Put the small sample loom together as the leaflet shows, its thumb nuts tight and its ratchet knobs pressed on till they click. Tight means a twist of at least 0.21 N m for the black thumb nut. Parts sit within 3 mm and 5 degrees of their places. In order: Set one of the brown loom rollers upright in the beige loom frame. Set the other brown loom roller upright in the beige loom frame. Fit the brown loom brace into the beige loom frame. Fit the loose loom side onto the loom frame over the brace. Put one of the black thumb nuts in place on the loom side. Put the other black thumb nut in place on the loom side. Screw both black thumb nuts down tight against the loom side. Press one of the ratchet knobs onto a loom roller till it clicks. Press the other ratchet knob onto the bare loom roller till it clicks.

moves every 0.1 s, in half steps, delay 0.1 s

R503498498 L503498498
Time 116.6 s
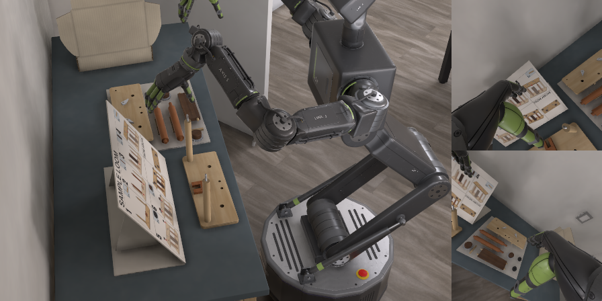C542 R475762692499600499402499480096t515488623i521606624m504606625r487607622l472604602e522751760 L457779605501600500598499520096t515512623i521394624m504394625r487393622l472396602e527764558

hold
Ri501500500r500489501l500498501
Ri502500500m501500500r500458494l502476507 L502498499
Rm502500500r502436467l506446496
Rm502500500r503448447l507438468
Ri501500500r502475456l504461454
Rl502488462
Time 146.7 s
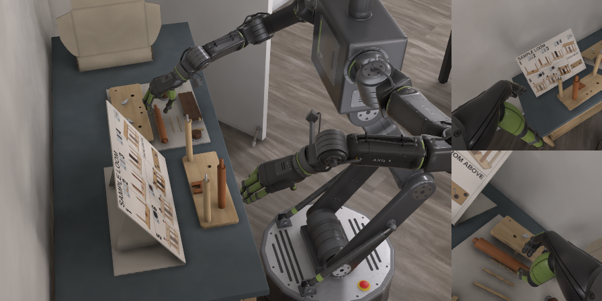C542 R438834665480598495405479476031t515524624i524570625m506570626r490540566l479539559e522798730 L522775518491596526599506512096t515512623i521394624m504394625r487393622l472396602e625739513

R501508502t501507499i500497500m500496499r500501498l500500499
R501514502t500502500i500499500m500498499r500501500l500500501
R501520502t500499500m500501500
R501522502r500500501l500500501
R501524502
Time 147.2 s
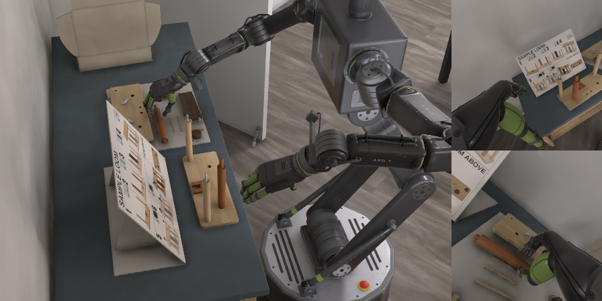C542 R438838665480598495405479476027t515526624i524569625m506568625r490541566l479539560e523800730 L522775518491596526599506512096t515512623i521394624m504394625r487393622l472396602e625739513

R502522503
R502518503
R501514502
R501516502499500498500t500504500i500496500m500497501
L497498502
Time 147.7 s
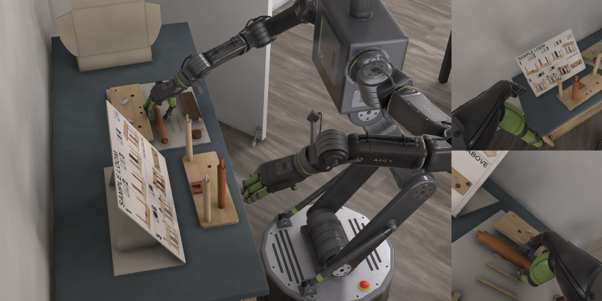C542 R438841665478597495406478476029t515525624i524569625m506568624r490540566l479539560e524801729 L522774518491596526599506512096t515512623i521394624m504394625r487393622l472396602e625739513

Ri500496500
Rt500503500i500495500m500496500
Rt500498500m500495500
Ri500495500
Ri500499500m500495500
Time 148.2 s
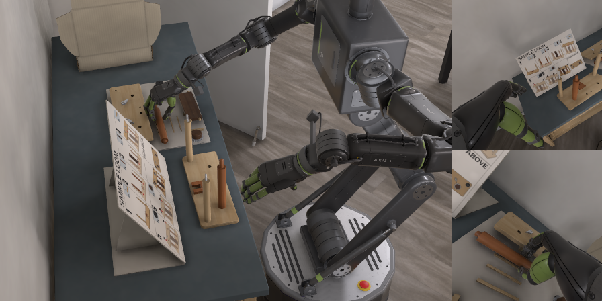C542 R437841665477597494406477476022t515527624i524562625m506565625r490540566l479539560e525801729 L522774518491596526599506512096t515512623i521394624m504394625r487393622l472396602e625739513

hold
Rt501508499i499495499m500497499r500500499l500500499
Rt502517496i499491497m500494497r500500497l500500497
Rt502523493i498488496m500491495l501500497
Rm500490495r500500497
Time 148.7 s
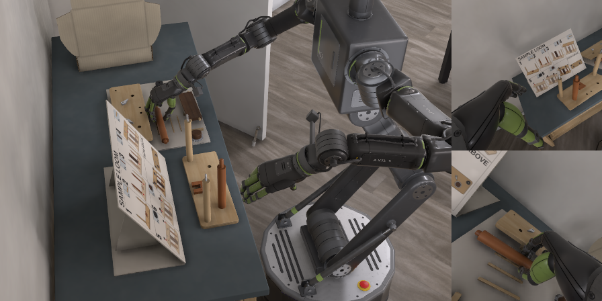C542 R438842665479598494405478476019t515528624i524562626m506562625r490540564l479539558e524801729 L522775518491596526599506512096t515512623i521394624m504394625r487393622l472396602e625739513

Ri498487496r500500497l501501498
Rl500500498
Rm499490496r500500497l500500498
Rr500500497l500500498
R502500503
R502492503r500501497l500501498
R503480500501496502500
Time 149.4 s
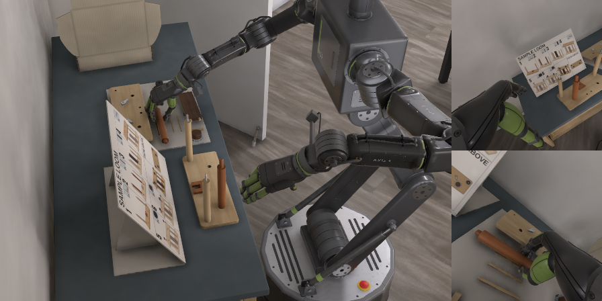C542 R438842665479598494405479476018t515529624i524562626m506562625r490540559l479540554e524801729 L522775518491596526599506512096t515512623i521394624m504394625r487393622l472396602e625739513

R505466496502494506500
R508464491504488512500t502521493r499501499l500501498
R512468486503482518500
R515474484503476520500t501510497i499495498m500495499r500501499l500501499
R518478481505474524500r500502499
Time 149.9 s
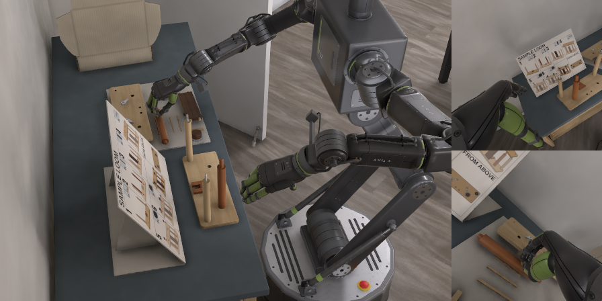C542 R439835663472596495410472467000t516544619i523552623m506553621r490542557l478541551e525800732 L522775518491596526599506512096t515512623i521394624m504394625r487393622l472396602e625739513

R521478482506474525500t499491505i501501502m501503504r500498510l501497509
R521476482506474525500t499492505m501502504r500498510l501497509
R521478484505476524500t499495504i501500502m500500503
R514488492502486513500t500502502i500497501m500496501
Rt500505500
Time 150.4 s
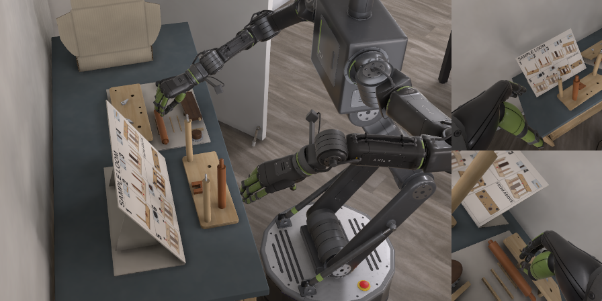C542 R443829657453588491429456445002t515537624i524553625m507554625r490540566l479539559e529799737 L522775518491596526599506512096t515512623i521394624m504394625r487393622l472396602e625739513

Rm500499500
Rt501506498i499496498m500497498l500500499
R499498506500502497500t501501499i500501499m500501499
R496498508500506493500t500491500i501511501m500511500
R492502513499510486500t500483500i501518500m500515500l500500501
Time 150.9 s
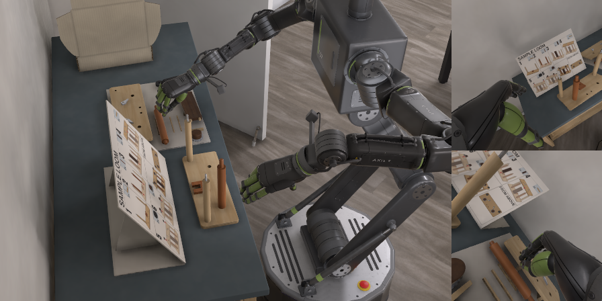C542 R444829657452587491430456444000t515541624i524550625m507551625r490540566l479539559e529798737 L522775518491596526599506512096t515512623i521394624m504394625r487393622l472396602e625739513

R489504518498514481500t500484500i500517500m500517500l500500501
R483508525498518477500m500510500
R479510528497522472500
R480512530499524471500
R481512532498524474500
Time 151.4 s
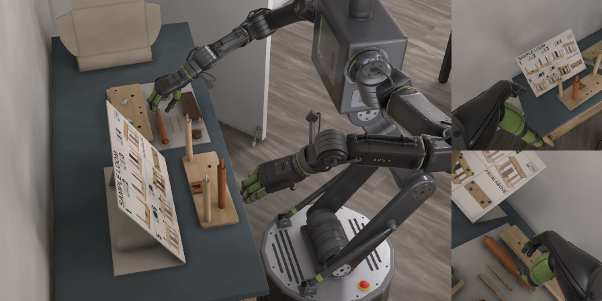C542 R440832663471596496414472458030t515524624i524570625m507570625r490540566l478539560e523796734 L522775518491596526599506512096t515512623i521394624m504394625r487393622l472396602e625739513

R484510532499522476500
R484508529499518478500
R488504521498514484500
R494502515500510490500
R499500508499504496500
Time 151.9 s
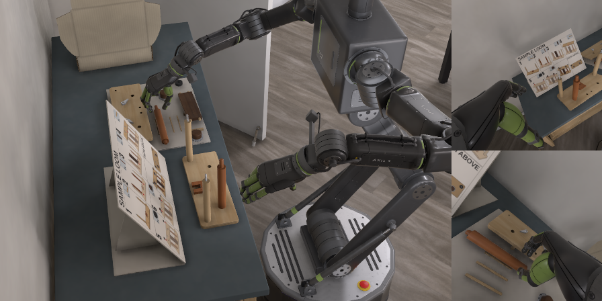C542 R436835670489599497404489474031t515524624i524570625m507570625r490540566l478539560e519795731 L522775518491596526599506512096t515512623i521394624m504394625r487393622l472396602e625739513

hold
R501498504500500500500
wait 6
R502498503
hold
hold
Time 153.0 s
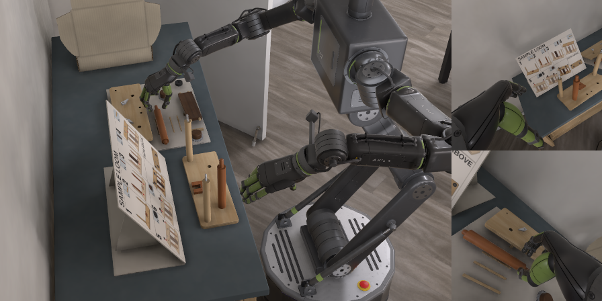C542 R436835671492600498403491475031t515524624i524570625m507570625r490540566l478539560e519794731 L522775518491596526599506512096t515512623i521394624m504394625r487393622l472396602e625739513

hold
R504504502499500506500t500502500i500499500m500499500
R506510501498500511500t500507499i499497499m500497499r500500498l501501498
R508518501497500512500t500502500i500498500m500499500r500500499l501500500
R508524501496502511500t500499500i500500501r500500501
R506526501498502507500i500501501m500501501r500500501l500500501
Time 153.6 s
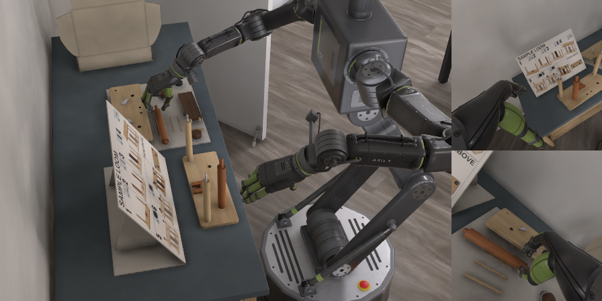C542 R437837671485599496404485475025t515528624i523568625m507568625r490540565l479539559e522796733 L522775518491596526599506512096t515512623i521394624m504394625r487393622l472396602e625739513

R503524500500500503500i500501500
R501516502
R502512503
Rm500502500
hold
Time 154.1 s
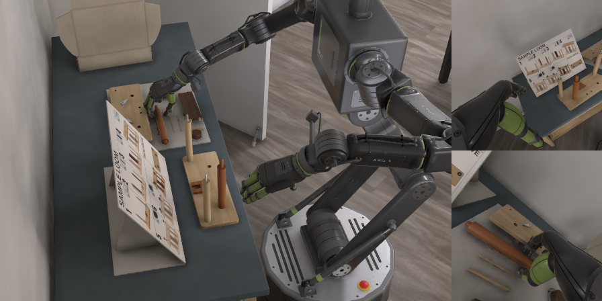C542 R437842670482598496405482476028t515525624i524569625m507568625r490540566l479539560e524799732 L522775518491596526599506512096t515512623i521394624m504394625r487393622l472396602e625739513

Rt500503501i500495500m499500500
Rm500501500
Ri500495500
Rt500505500i500500499
Rt500506500
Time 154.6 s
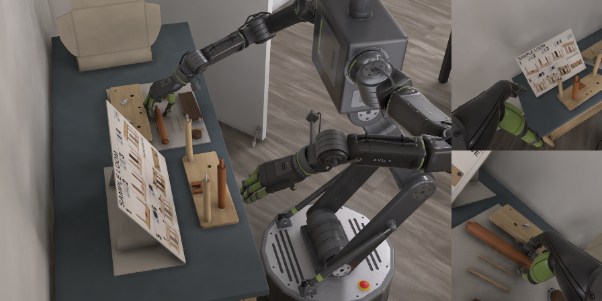C542 R437842670482598496405482476025t515527625i524567626m506568625r490540566l479539560e524799732 L522775518491596526599506512096t515512623i521394624m504394625r487393622l472396602e625739513

hold
Rt500505500
Rt500504499i499498500m500499500
Rt501512496i499494499m500494499r500500498l500500498
Rt502520493i498489498m499490497r500500497
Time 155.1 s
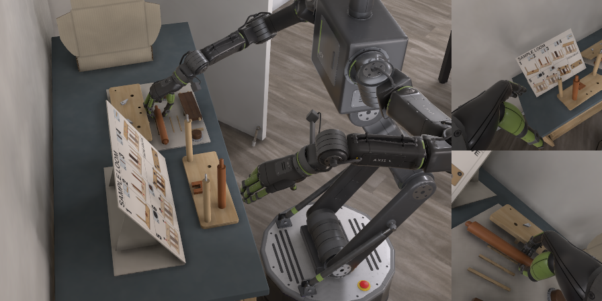C542 R437842670482598496405482476021t515532625i524568625m506569625r490540566l479539560e524799732 L522775518491596526599506512096t515512623i521394624m504394625r487393622l472396602e625739513

Rt502521492i499488497m499489496l501500497
Rt502521492i499488497r500500497
Rr500500497l501501497
hold
Rr500500497l500500498
Rl500500498
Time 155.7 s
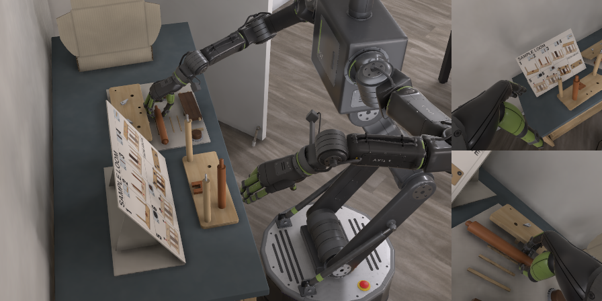C542 R437843670482598496405482476018t515534624i524567625m506567625r490540561l479540555e524799732 L522775518491596526599506512096t515512623i521394624m504394625r487393622l472396602e625739513

R501494502
R501486502r500501497l500501498
R500474500500498503500
R503466498500494507500
R507464492502488513500r500501499l500501499
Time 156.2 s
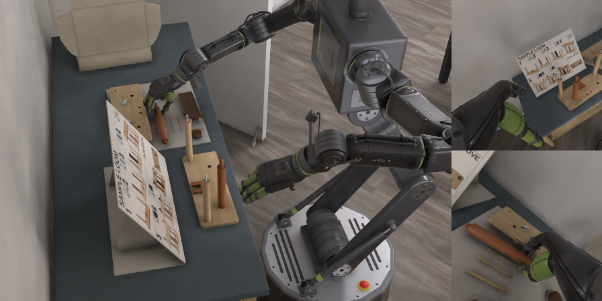C542 R437839670481598496405481475018t515534624i524567625m506567625r490541557l479541552e524798733 L522775518491596526599506512096t515512623i521394624m504394625r487393622l472396602e625739513

R508466487504484519500
R510468483505480524500
R513470480505478526500r499501499e512494519
R517474480506476528500
R519474478506476528500
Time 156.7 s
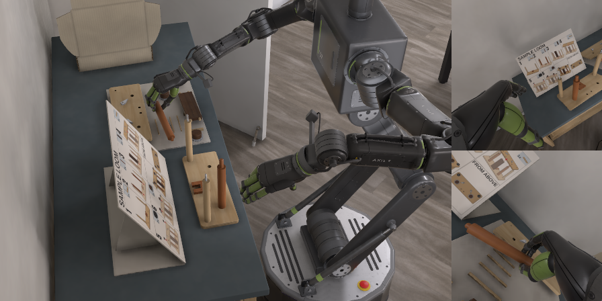C542 R439830665460591495419462456018t515534624i524567625m506567625r490542556l478542551e527797738 L522775518491596526599506512096t515512623i521394624m504394625r487393622l472396602e625739513

R519472478506476528500
R520472480506476528500
R523474481506476528500
R524474479507476527500
R523474478507476527500
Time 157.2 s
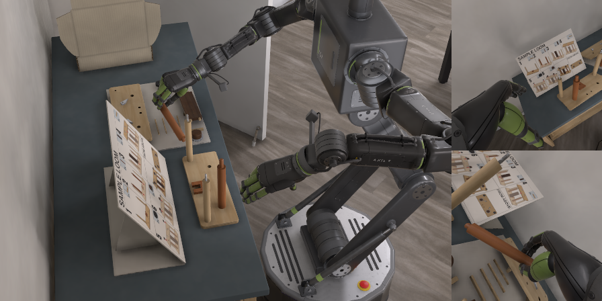C542 R443823659441580490441448438018t515533624i524567625m506567625r490542556l478542551e531797741 L522775518491596526599506512096t515512623i521394624m504394625r487393622l472396602e625739513

R526474478507476527500
R528474477509476528500
R528472477506476528500
R531474477507476527500
R532476476507474527500
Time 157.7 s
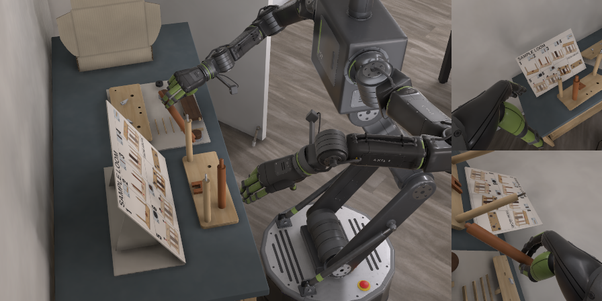C542 R450816652425563481471442423018t515533624i524567625m506567625r490542556l478542551e534797743 L522775518491596526599506512096t515512623i521394624m504394625r487393622l472396602e625739513

R534478475507476527500
R533476473509476528500
R533476473507476527500
R534480472507476527500
R536480471509476528500
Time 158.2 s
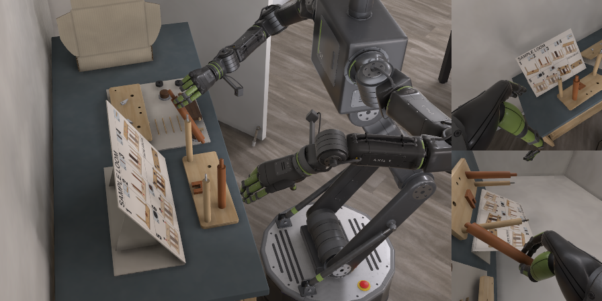C542 R458809643417545467505446416018t515533624i524567625m506567625r490542556l478542551e537797744 L522775518491596526599506512096t515512623i521394624m504394625r487393622l472396602e625739513

R537482470509476528500
R536482468510476527500
R537486465510476527500
R535488464509478528500
R535490464507478527500
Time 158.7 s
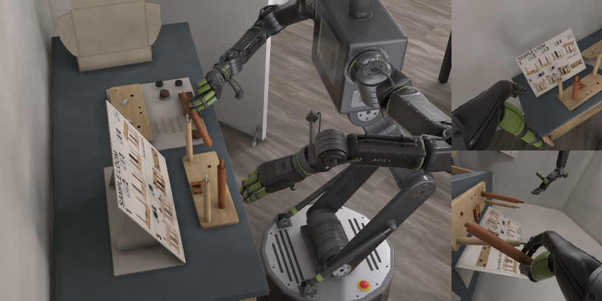C542 R468804633416526452536460416018t515533624i524567625m506567625r490542556l478542551e535797744 L522775518491596526599506512096t515512623i521394624m504394625r487393622l472396602e625739513

R536494461509478528500
R533498458511478529500
R531502455511480529500
R528506454510482530500i498488496
R524512455510484527500
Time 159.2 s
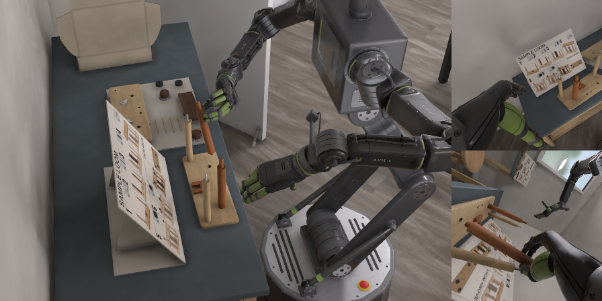C542 R478804619423508437562485423018t515533624i524567625m506567625r490542556l478542551e529798737 L522775518491596526599506512096t515512623i521394624m504394625r487393622l472396602e625739513

R521512457511486524500
R515510469509490518500
R508508481504494512500
R504504492
R504498499501498502500
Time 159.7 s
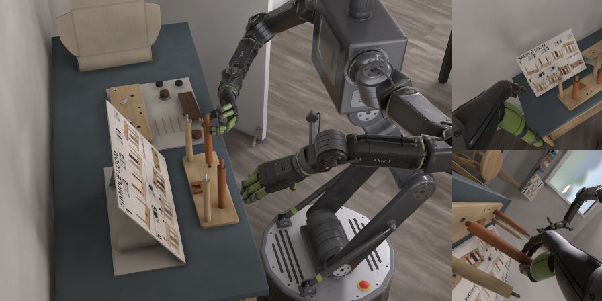C542 R481806611428501431569499428018t515533624i524567625m506567625r490542556l478542551e525799733 L522775518491596526599506512096t515512623i521394624m504394625r487393622l472396602e625739513

hold
hold
R500498503
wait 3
R501500502
R501502504
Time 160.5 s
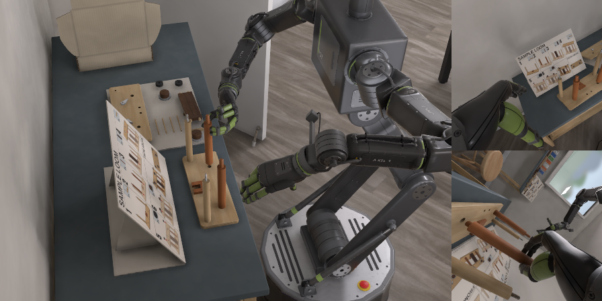C542 R481806611428501431570500428018t515533624i524567625m506567625r490542556l478542551e524798732 L522775518491596526599506512096t515512623i521394624m504394625r487393622l472396602e625739513

R501504504498500501500
R501504504
hold
R500500503
hold
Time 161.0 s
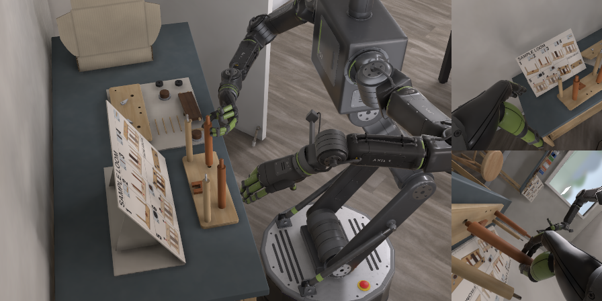C542 R481808611428500430570500428018t515533624i524567625m506567625r490542556l478542551e526800732 L522775518491596526599506512096t515512623i521394624m504394625r487393622l472396602e625739513

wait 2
R501498502t502520493
R501500502
R501504502
R501508502
R501506502
R501504502
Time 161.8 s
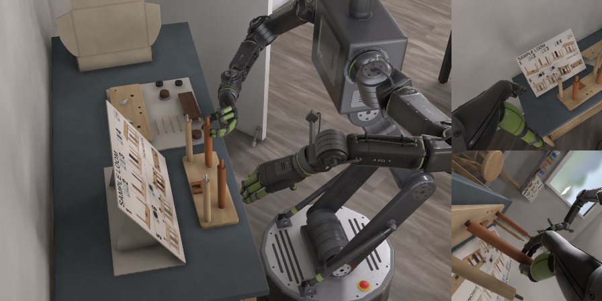C542 R481809611428500431569500428018t515533624i524566625m506567625r490542556l478542551e526801732 L522775518491596526599506512096t515512623i521394624m504394625r487393622l472396602e625739513

hold
hold
hold
R501502502
R501504502
R502506503
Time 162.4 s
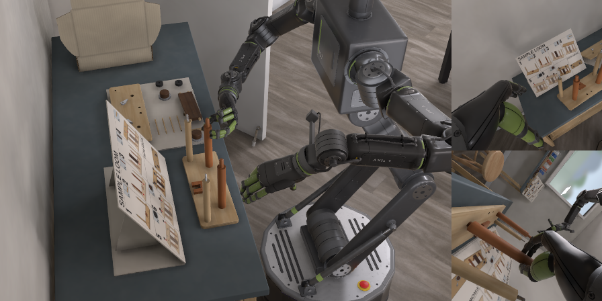C542 R481810611428500430570500428018t515533624i524566625m506567625r490542556l478542551e527802731 L522775518491596526599506512096t515512623i521394624m504394625r487393622l472396602e625739513

R502506503
hold
hold
hold
Rt501510497i499494498m500495498
Rt501500500i500499500m500499500
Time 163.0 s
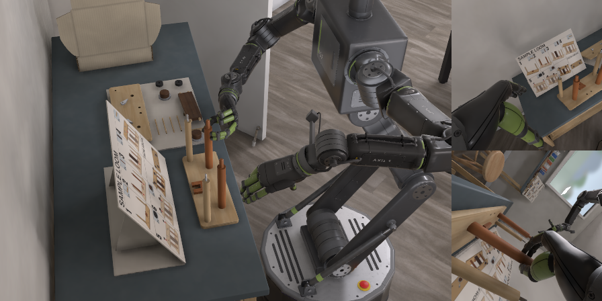C542 R482811611428500430570500428018t515533624i523566625m506567625r490542556l478542551e528803731 L522775518491596526599506512096t515512623i521394624m504394625r487393622l472396602e625739513

Rt500498500i500502500m500502500
Rt500497500i500505500m500505500
Rt500487500i500511500m500511500r500499502l500499502
Rt500487499i500510500r501497503l500498504
Rt500490500i500504501m500504501r500498506l500499503
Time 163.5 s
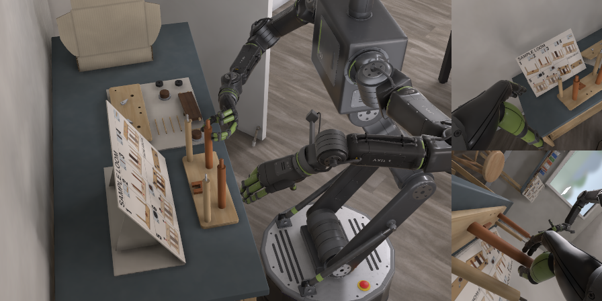C542 R482811611428500430570500428035t515524625i523574625m506575625r490542557l478541552e528803731 L522775518491596526599506512096t515512623i521394624m504394625r487393622l472396602e625739513

Rm500499501r500499504l501498503
R505498506i500498500m500498500r500500503l501498503
R511498514r500500502
R519500523499500498500r500500502l500500502
R524502532499502496500t500495500i500506500m500506500r500500502
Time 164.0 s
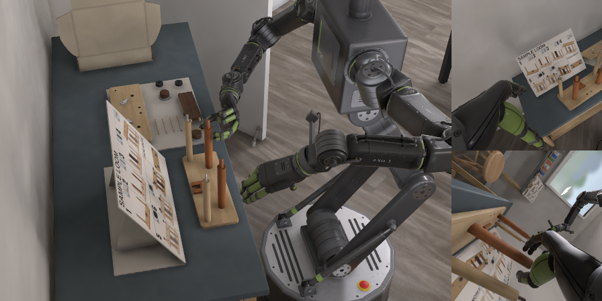C542 R483811613428500431569500428043t515518625i523575625m506575625r490540563l479538557e529803732 L522775518491596526599506512096t515512623i521394624m504394625r487393622l472396602e625739513

R518506541497506490500t500491500i500510500m500510500r500500502l501500501
R510510547495510484500r500500502l501500502
R497516550495512476500
R485518551494516472500l500501501
R480518550493518470500
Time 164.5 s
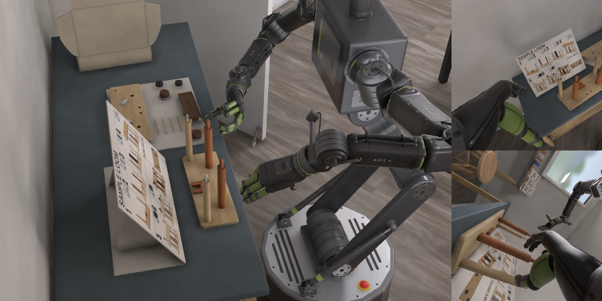C542 R485815625424510436563487423061t514509625i523585625m506585625r490540566l479538560e539803740 L522775518491596526599506512096t515512623i521394624m504394625r487393622l472396602e625739513

R477516549493518470500
R473514547493520470500
R473510545493520470500
R472508543495520469500
R471508541496520471500
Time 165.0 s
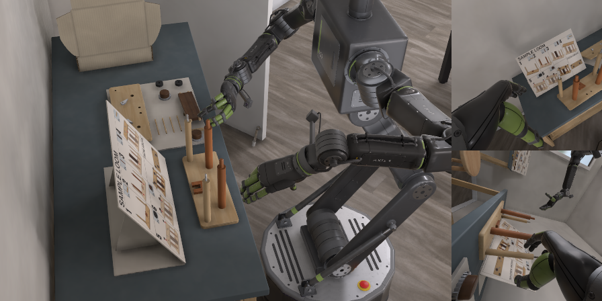C542 R478820638419529449541467415062t514509625i523585625m506585625r490540566l479539560e546802745 L522775518491596526599506512096t515512623i521394624m504394625r487393622l472396602e625739513

R470506540494522472500
R469504538493522473500
R469502538493522473500
R467502537494522472500
R468500534494522472500
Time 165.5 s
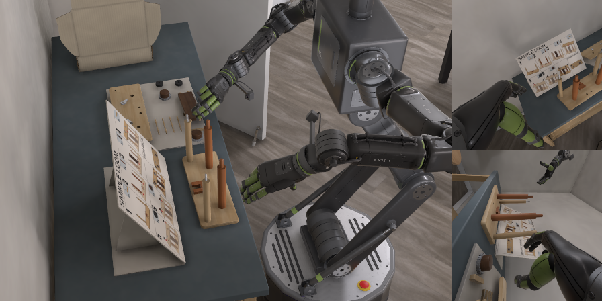C542 R470822649420548463513454412062t514509625i523585625m506585625r490540566l479539560e546798749 L522775518491596526599506512096t515512623i521394624m504394625r487393622l472396602e625739513

R469498533494522472500
R471498531494522472500
R471500531494524472500
R474500532494524475500
R475498531494522475500
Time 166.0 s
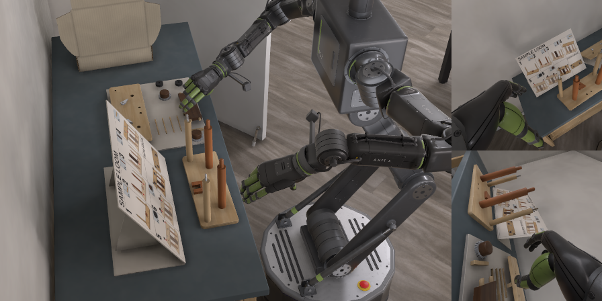C542 R461823659430568477478449417062t514509625i523585625m506585625r490540566l479539560e542791752 L522775518491596526599506512096t515512623i521394624m504394625r487393622l472396602e625739513

R477498529494522472500e479474508
R477500529494524472500e478474507
R480502530494524475500
R483502530494524475500
R484504529494522472500
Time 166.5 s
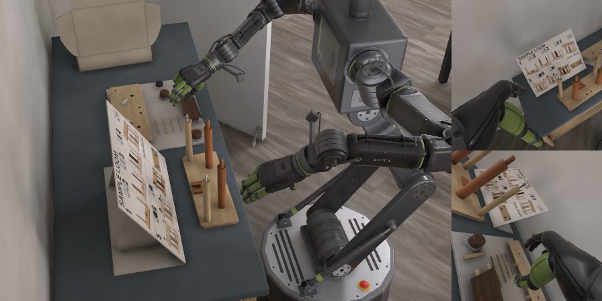C542 R455824667446583486448454429062t514509625i523585625m506585625r490540566l479539560e537786754 L522775518491596526599506512096t515512623i521394624m504394625r487393622l472396602e625739513

R489506528494522472500
R493506530495524474500
R494508532495524474500
R497510530495522474500
R500512530495522474500
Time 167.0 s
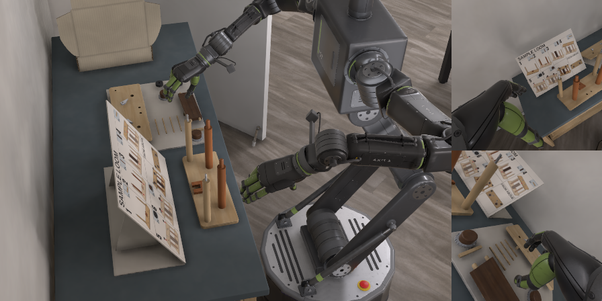C542 R454827674464593491425465443062t514509625i523585625m506585625r490540566l479539560e535783754 L522775518491596526599506512096t515512623i521394624m504394625r487393622l472396602e625739513

R504514532495524474500
R507516532497524472500
R511520534497524472500
R513522535497522472500
R517522532497520475500
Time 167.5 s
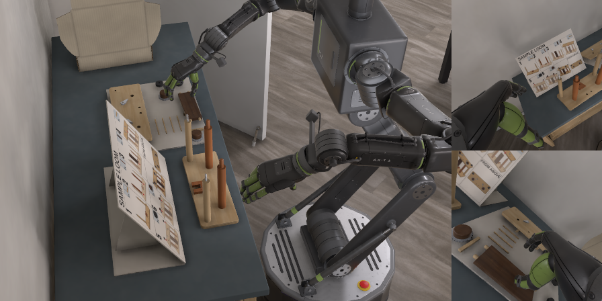C542 R456832683487599492408485463062t514509625i523585625m506585625r490540566l479539560e534781755 L522775518491596526599506512096t515512623i521394624m504394625r487393622l472396602e625739513

R515518526497518480500
R509512516499512488500
R503504508499504496500
R501498502
hold
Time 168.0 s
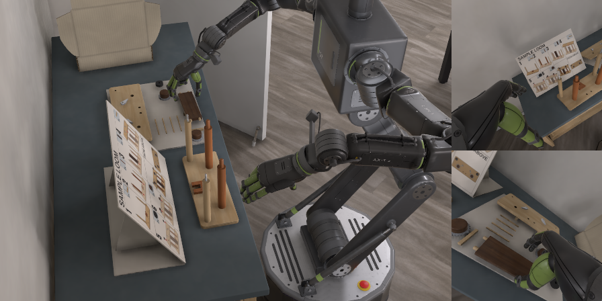C542 R459836688499600490404497474062t514509625i523585625m506585625r490540566l479539560e534780756 L522775518491596526599506512096t515512623i521394624m504394625r487393622l472396602e625739513

hold
hold
R504502505500502497500
R504506509500506493500
R503504508
R502500503
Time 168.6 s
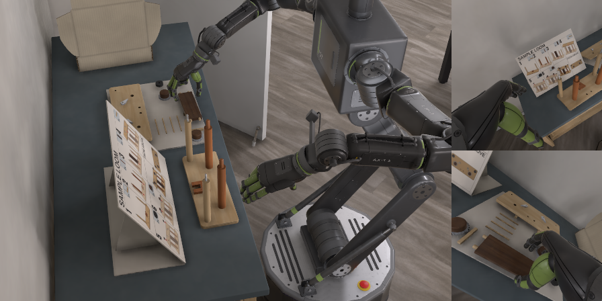C542 R460837688502600490403500476062t514509625i523585625m506585625r490540566l479539560e534780756 L522775518491596526599506512096t515512623i521394624m504394625r487393622l472396602e625739513

hold
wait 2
R503502500501498502500t501501500i500499500m500499500
R503506500503498500500
R504514499503498500500
R504520499504496502500
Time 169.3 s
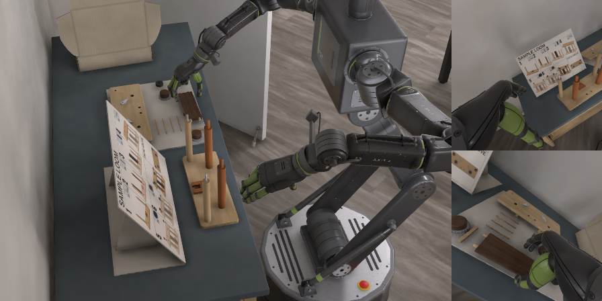C542 R460838689502600492403500475060t515509625i523585625m506585625r490540566l479539560e535781755 L522775518491596526599506512096t515512623i521394624m504394625r487393622l472396602e625739513

R503522500
R501518502
R501512502
R501506502
hold
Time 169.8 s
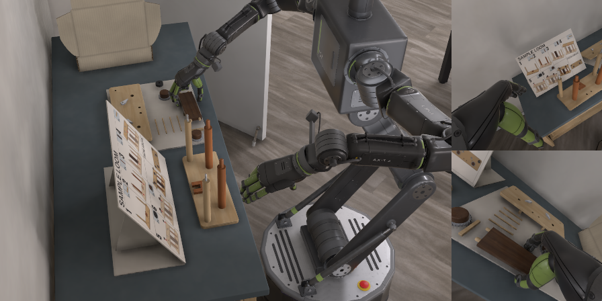C542 R461843688501600493404499473060t515509625i523584625m506584625r490540566l479539560e535782754 L522775518491596526599506512096t515512623i521394624m504394625r487393622l472396602e625739513

hold
Rt500504500i500495500m500495500
hold
Rt500504500i500495500m500495500
Rt500504500i500495500m500495500
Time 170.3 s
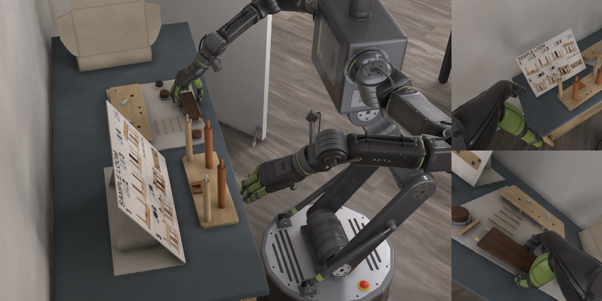C542 R461843688501600493404499473053t515512625i523580625m506580625r490540566l479539560e535783754 L522775518491596526599506512096t515512623i521394624m504394625r487393622l472396602e625739513

Rt500504500i500495500m500495500
Rt500504500i500495500m500495500
Ri500499500m500499500
Rt500514498i500495499m500495499r500501498l500500498
Rt501524495i499490498m500491497r500500497
Rt502526494i499488498m500488497l501500497
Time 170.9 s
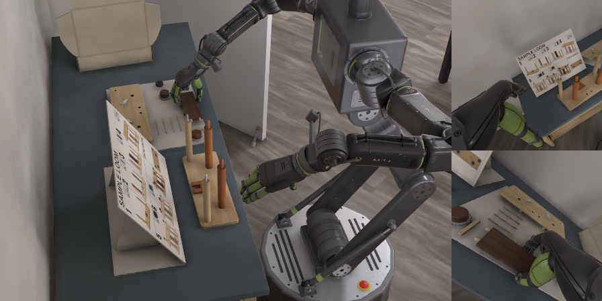C542 R461843688501600493404499473047t515515625i524577625m506576625r490540565l479539559e535783754 L522775518491596526599506512096t515512623i521394624m504394625r487393622l472396602e625739513

Rt502527494i499485498m500486496r500500497
Rr500500497l501501497
Ri499485497
Rr500500497l500500498
Rl500500498
hold
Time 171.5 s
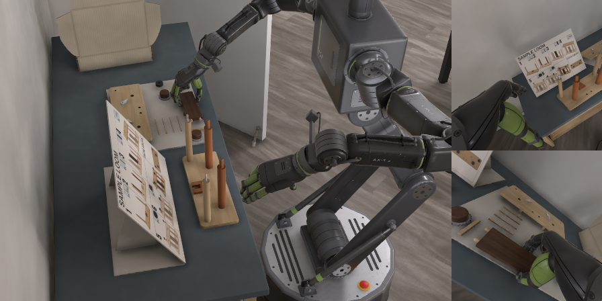C542 R461843688501600493404499473044t515516624i524575625m506576625r490540560l479540554e535783754 L522775518491596526599506512096t515512623i521394624m504394625r487393622l472396602e625739513

R501494502t503527493r500501498l500501498
R500486500
R502474496500498503500
R505468494500496507500t503527494r499501499l500501499
R509468486501494514500
